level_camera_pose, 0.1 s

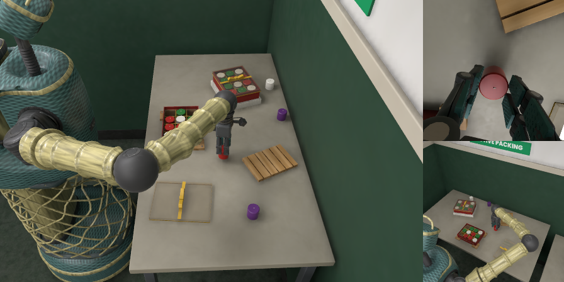R 60 1025 993, 1 100 0, -16 0 -99, 40. Base. Camera 1098, 1 71 71, 100 -1 0
R515756498501600500484500401040 B500500500

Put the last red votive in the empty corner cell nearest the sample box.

R512748504501600500486500401030
